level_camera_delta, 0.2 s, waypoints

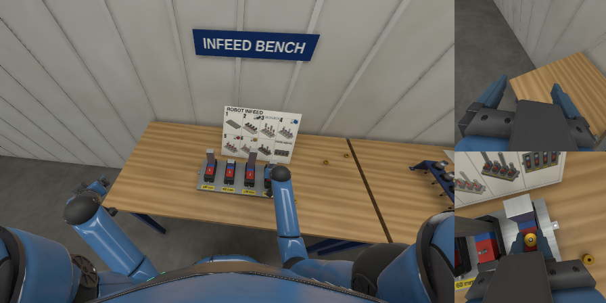R 233 766 429, 11 87 48, 98 -1 -21, 27. L -517 586 274, -56 60 57, 68 -5 73, 94. Base. Camera 851, 0 80 61, 100 0 0

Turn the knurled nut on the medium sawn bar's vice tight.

R499500500500548501474 L500500500 B500500500
